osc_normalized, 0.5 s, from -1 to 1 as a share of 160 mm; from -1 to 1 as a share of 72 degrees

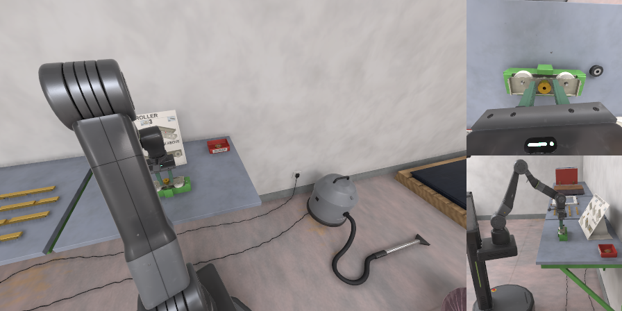R 533 -94 942, 0 0 -100, 18 98 0, 34. Base. Camera -95 -47 1503, 67 -43 -60, -54 -84 0

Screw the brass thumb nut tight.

[-0.005, -0.001, 0.000, 0.003, 0.001, 0.824, 0.38, 0.000, 0.000, 0.000]
